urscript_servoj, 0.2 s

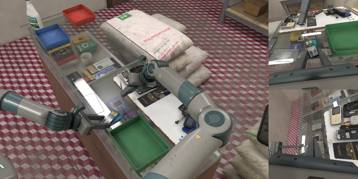R joints 102 43 -103 86 -53 57 6, 705 -150 89, 11 62 -77, 47 -72 -51, 2. L joints 89 24 -99 126 -143 62 73, 581 -80 17, 54 -51 -66, -69 -73 0, 46. Torso joints 681. Camera -62 -363 934, 68 14 -72, 17 -99 -4
servoj([1.7794, 0.7530, -1.7918, 1.5001, -0.9281, 0.9887, 0.1050]) # right
rq_move(250) # right
servoj([1.5524, 0.4252, -1.7232, 2.1952, -2.4878, 1.0838, 1.2771]) # left
rq_move(163) # left
set_torso([0.681])

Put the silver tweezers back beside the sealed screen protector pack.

servoj([1.8838, 0.6763, -1.9119, 1.4155, -0.9500, 1.0830, 0.4607]) # right
rq_move(255) # right
servoj([1.5486, 0.4236, -1.7287, 2.1886, -2.4830, 1.0796, 1.2727]) # left
rq_move(183) # left
